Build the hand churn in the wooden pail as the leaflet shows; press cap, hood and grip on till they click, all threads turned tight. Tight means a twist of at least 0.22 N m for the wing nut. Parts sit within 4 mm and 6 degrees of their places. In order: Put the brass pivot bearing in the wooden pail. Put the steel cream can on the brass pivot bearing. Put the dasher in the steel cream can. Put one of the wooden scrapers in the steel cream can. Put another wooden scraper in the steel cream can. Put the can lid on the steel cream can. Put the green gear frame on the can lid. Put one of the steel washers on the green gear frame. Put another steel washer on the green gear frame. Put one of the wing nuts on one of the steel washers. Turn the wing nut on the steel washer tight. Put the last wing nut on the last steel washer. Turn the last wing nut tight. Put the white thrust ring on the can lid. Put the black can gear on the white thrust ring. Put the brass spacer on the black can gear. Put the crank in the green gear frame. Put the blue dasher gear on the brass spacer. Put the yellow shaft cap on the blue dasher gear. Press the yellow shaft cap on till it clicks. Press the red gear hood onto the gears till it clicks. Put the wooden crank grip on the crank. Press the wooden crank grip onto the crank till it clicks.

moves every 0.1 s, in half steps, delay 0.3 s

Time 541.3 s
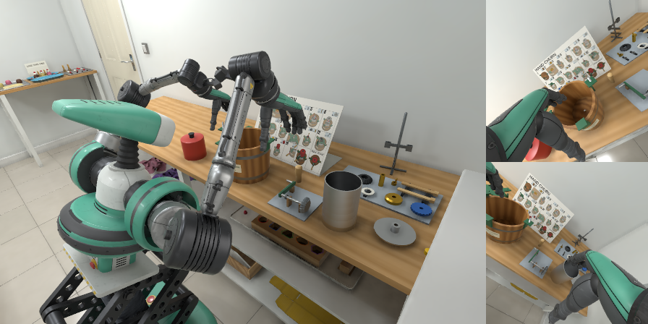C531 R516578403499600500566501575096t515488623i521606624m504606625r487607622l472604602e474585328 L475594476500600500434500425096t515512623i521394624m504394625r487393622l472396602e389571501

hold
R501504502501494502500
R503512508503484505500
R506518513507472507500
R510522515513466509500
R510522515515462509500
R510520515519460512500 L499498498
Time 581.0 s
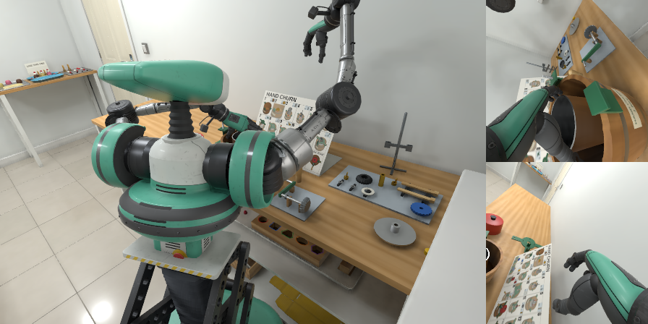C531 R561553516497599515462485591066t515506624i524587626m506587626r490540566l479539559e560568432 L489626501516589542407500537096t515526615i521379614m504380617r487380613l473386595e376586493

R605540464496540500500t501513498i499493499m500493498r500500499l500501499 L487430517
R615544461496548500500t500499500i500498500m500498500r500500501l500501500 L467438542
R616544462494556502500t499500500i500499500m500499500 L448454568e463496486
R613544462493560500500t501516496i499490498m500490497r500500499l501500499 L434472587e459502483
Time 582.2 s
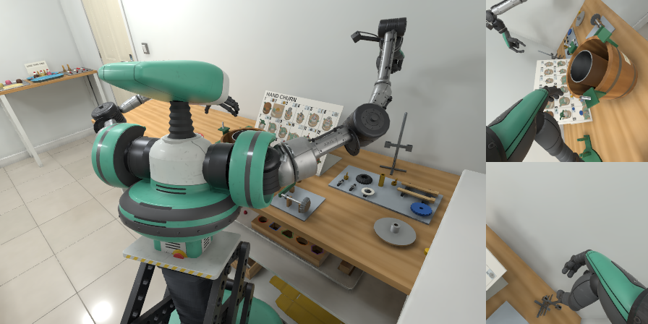C531 R618576497504600505551494586033t515523624i524571625m506571625r490540566l478539560e573579414 L465609534517589542407500538096t515526615i521381616m504380617r487380613l473386595e365586488

R563574479498528501500 L478504528
R531560490500516500500
R510540496500506500500
R500518500
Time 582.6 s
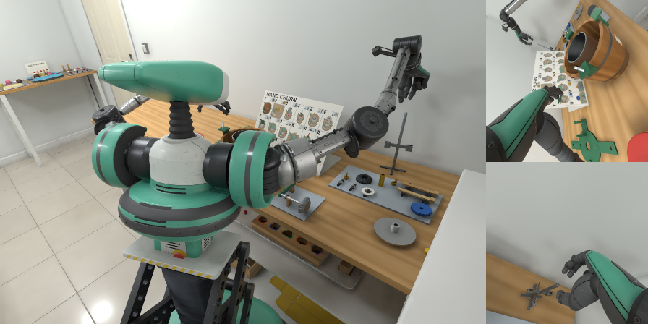C531 R638590490502600501577498564034t515522624i524571625m506571625r490540566l479539560e573581414 L454612549517589542407500538096t515526615i521381616m504380617r487380613l473386595e364589488

hold
hold
hold
R498522501
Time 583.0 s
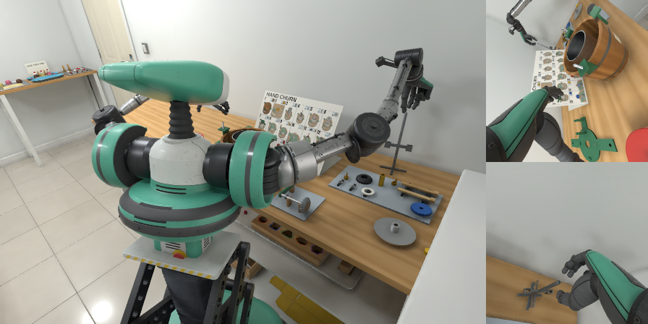C531 R642599489502600500581498558034t515522624i524571625m506571625r490540566l479539560e574585413 L453612550516589542407500537096t515526615i521381616m504380617r487380613l473386595e364589488

R498548501
R498570501
R498572501t500503500i500498500m500497500
R498558501499500498500t500505500i500495500m500495500e506518475
R498538501t500505500m500495500
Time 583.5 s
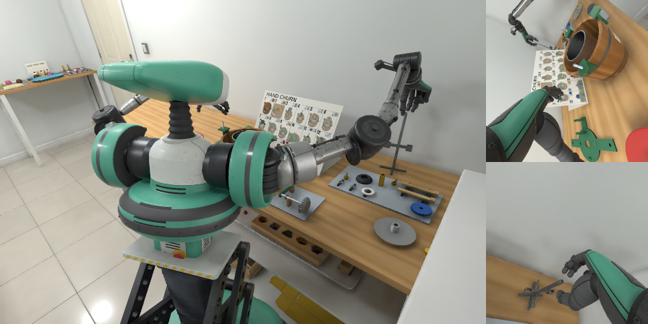C531 R642604489502600500581498558034t515522624i524571625m506571625r490540566l479539560e575588411 L453612550516589542407500537096t515526615i521381616m504380617r487380613l473386595e364589488

R498516501t500504500i500495500m500495500
Rt500501500i500499500m500499500
R500500500t500505499i500497499m500497499r500500498l500500499
Rt500504500i500496500m500496500r500500499l500499500
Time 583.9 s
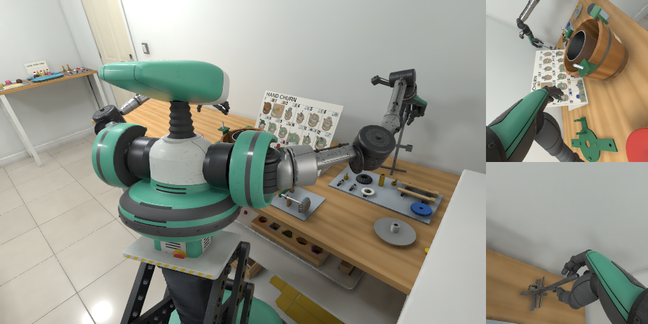C531 R642616489503600500581498558026t515526624i524567625m506567625r490540566l479539560e577592406 L453612550516589542407499537096t515526615i521381616m504380617r487380613l473386595e364589488

Rm500495500r500501500
Rt500503500i500497500m500496500r500500501
Rt500504500i500495500m500495500
Rm500495500
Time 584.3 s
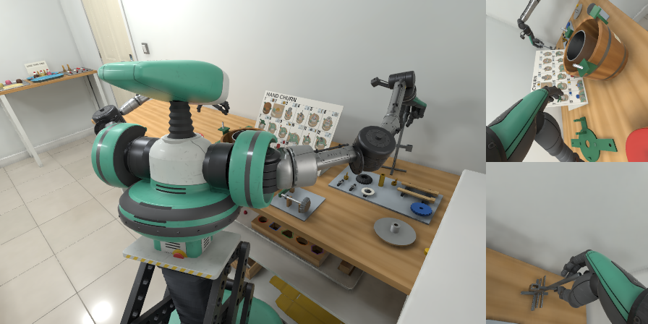C531 R642617489502600500581498558018t515531624i524564625m506563625r490540565l478539559e577592406 L453612550516589542407499537096t515526615i521381616m504380617r487380613l473386595e364589488

Rt500504500i500496500m500495500
Rt500504500i500495500m500495500
Rt500504500i500495500m500495500
Rt500502500i500499500m500500499
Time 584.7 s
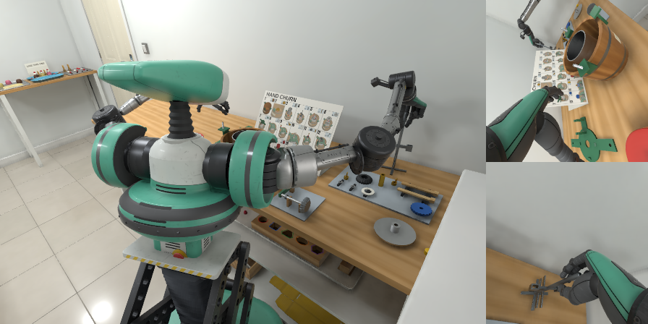C531 R642617489502600500581498558009t515535624i524558625m506557625r490540566l478538560e577592406 L453612550516589542407499537096t515526615i521381616m504380617r487380613l473386595e364589488

Rt500504499i499498499m500499499r500500499l501501499
Rt500508497i499497498m500497498r500500497l501501498
Rt501511496i499494498m500494498l501500497
Ri499494498r500500497l501500497
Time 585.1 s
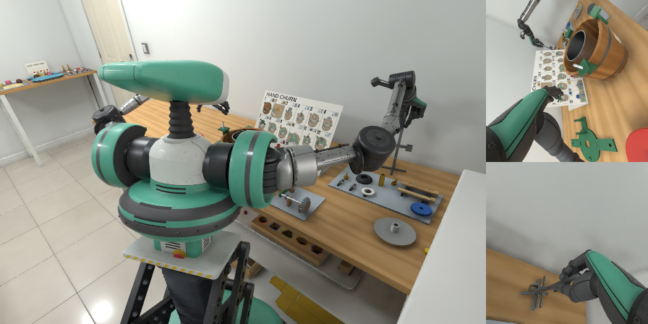C531 R642617489502600500581498558003t515537625i524556626m506554625r490540566l478539560e577592406 L453612550516589542407499537096t515526615i521381616m504380617r487380613l473386595e364589488

Ri498493498r500500497
Rr500500497l500500498
Rr500500497l500500498
Rr500500497l500500498
R500496500
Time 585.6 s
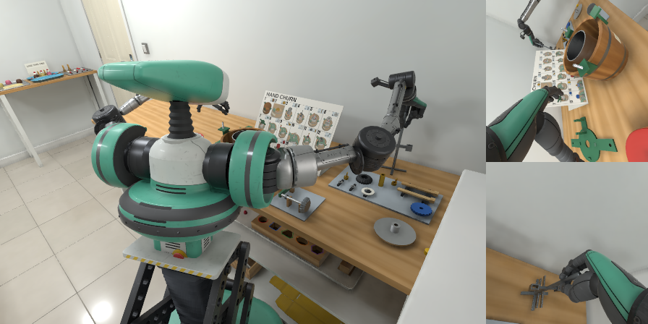C531 R642617489502600500581498558000t516539624i524555626m507552625r490540562l479539556e577592406 L453612550516589542407499537096t515526615i521381616m504380617r487380613l473386595e364589488

R499476498t501510497r500501498l500501498
R494454499
R475430494503500501500
R453418489r499501499l500501499
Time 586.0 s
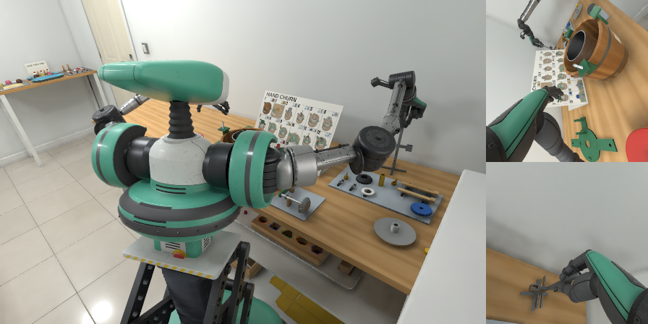C531 R642617489502600500581498558000t516539624i524555626m507551625r490540559l479539554e577592406 L453612550516589542407499537096t515526615i521381616m504380617r487380613l473386595e364589488

R426414483504502500500
R407418483
R395426484503502501500r500501499l500501499
R389428485504502502500
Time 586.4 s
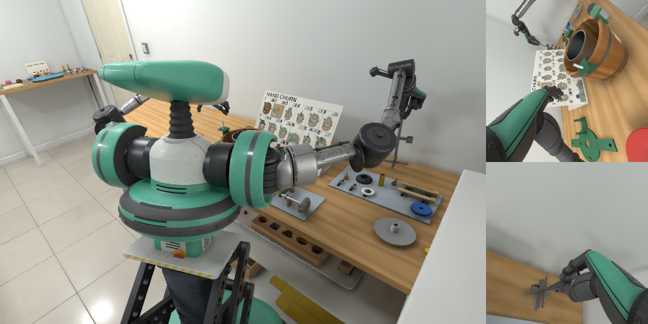C531 R639608489502600501581498558000t516539624i524556626m507552625r490541558l479540552e577590406 L453612550516589542407499537096t515526615i521381616m504380617r487380613l473386595e364589488

R385432487506502501500
R387432489506500501500e500484496
R386436492506500501500e498480501
R384438493507502503500 Le500494500
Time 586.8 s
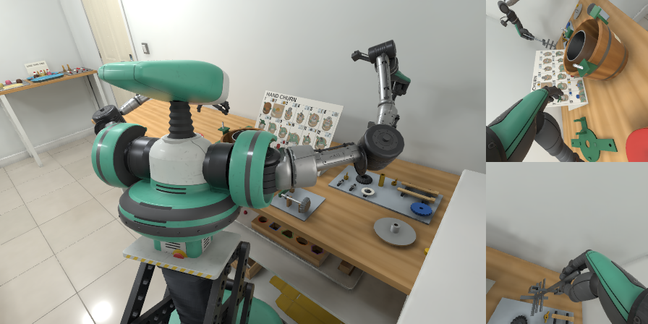C531 R618590486503600504582495557000t516539624i524556626m507551625r490542556l478542551e578588399 L453612550516589542407499537096t515526615i521381616m504380617r487380613l473386595e364589488

R382438496507502503500
R381438499507502503500
R380442500506502501500e489468542
R379444503506502501500t500510496i499492497m499498499r500501499e483442525 Le500496500
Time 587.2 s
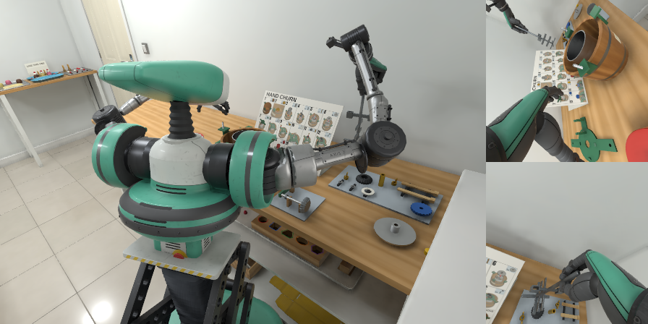C531 R595578484503600509583493555000t516539624i524556626m507551625r490542556l478542551e577585399 L453612550516589542407499537096t515526615i521381616m504380617r487380613l473386595e364589488

R380444505506500501500e477418512
R380446505506502501500e471412506
R378450506508502502500e465416512
R378454509508502502500m500496498e457416518
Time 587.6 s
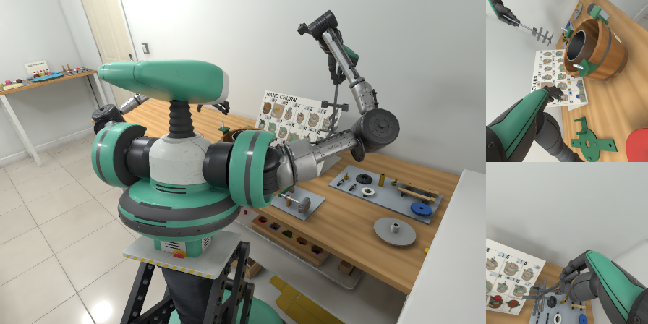C531 R571566484503599513584490554000t516539624i524556626m506551625r490542556l478542551e575577406 L453612550516589542407499537096t515526615i521381616m504380617r487380613l473386595e364588488

R378456513e451422524
R379458515506502501500e443424529 L500500500
R377464519507502500500e436430533
R375468520507502500500e431438537
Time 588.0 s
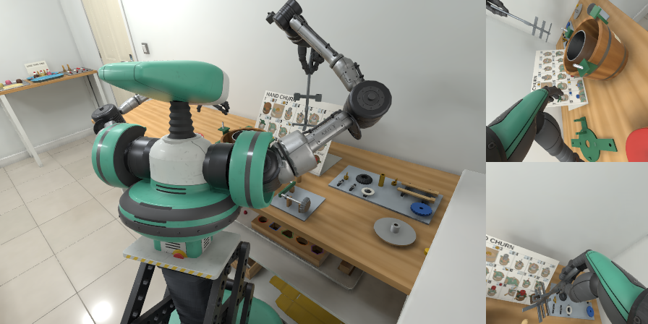C531 R550558485503598518585488552000t514541623i525555626m506551624r490543556l478542551e568560408 L453612550516589542407499537096t515526615i521381616m504380617r487380613l473386595e364588488

R375478522506500501500e427446541
R377490526506500501500e425456545
R382510530507500500500e428468548
R389532530506502501500e436482548
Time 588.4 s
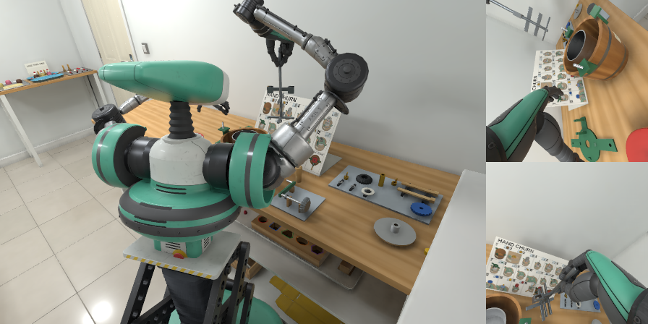C531 R522549489503597522585486550000t514541623i525555626m506549623r490543556l478542551e555546415 L453612550516589542407499537096t515526615i521381616m504380617r487380613l473386595e364588488

R416558525e459498540
R447576517503500501500
R477570508
R494550502503500501500
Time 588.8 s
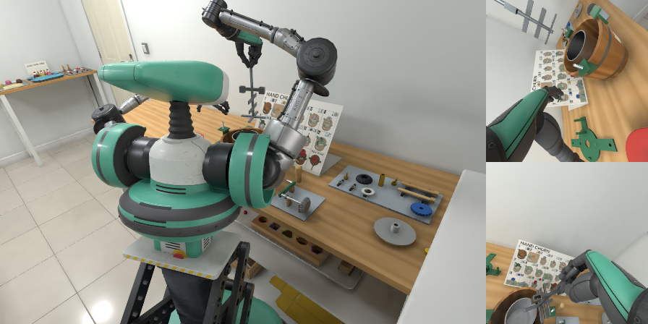C531 R498551495503597526586484549000t514541623i525555626m506548623r490543556l478542551e540538425 L453612550516589542407499537096t515526615i521381616m504380617r487380613l473386595e364588488

R502526499
hold
hold
hold
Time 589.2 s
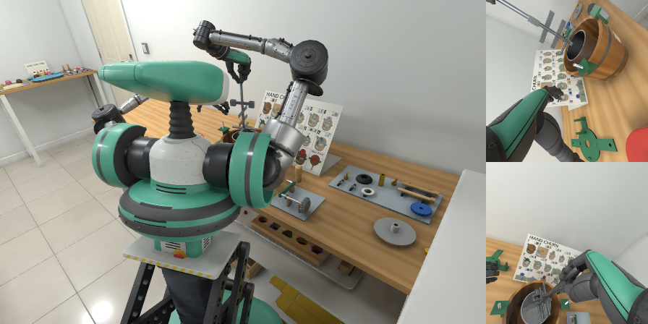C531 R490565498503596527586483548000t514541623i525555626m506548623r490543556l478542551e539541430 L453612550516589542407499537096t515526615i521381616m504380617r487380613l473386595e364588488

hold
hold
R500496496
hold
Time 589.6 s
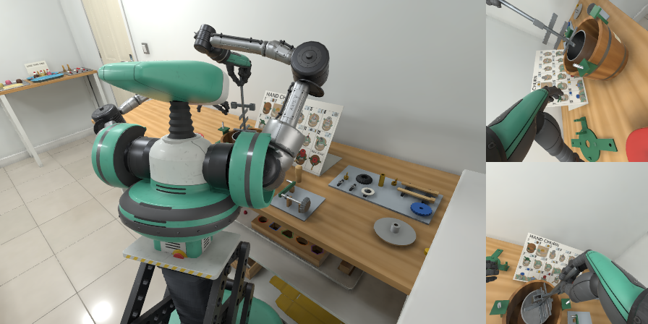C531 R490566498503596528586483548000t515541623i525555626m506548623r490543556l478542551e540542430 L453612550516589542407500537096t515526615i521381616m504380617r487380613l473386595e364588488

hold
hold
R496506512
R492514521
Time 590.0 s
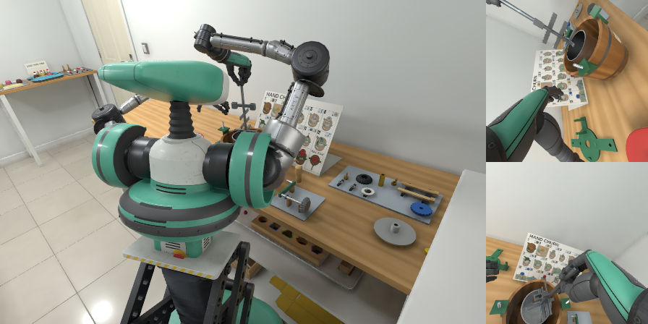C531 R491566497503596527586484548000t515541623i525555626m506548623r490543556l478542551e540542430 L453612550516589542407499537096t515526615i521381616m504380617r487380613l473386595e364588488

R492522521
R496520512
R498516504
R501508497
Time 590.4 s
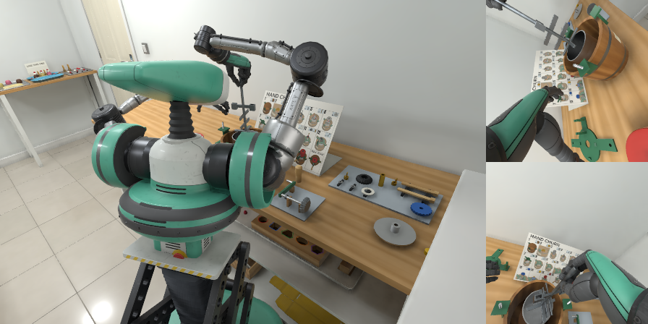C531 R490568499503596527586484548000t515541623i525555626m506548623r490543556l478542551e539542431 L453612550516589542407499537096t515526615i521381616m504380617r487380613l473386595e364588488

R499504491e501492490
R501500487e503486482
R502498485e502484480
R503498482e503488482
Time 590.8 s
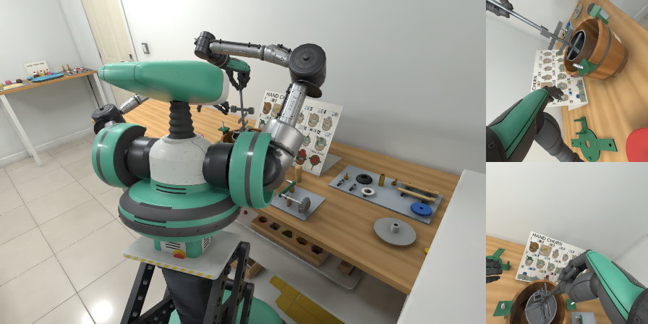C531 R489572501503596527586484548000t515541623i525555626m506548623r490543556l478542551e539543433 L453612550516589542407499537096t515526615i521381616m504380617r487380613l473386595e364588488

R501500483e503492486
R502498485e505496490
R502498485
R502498485
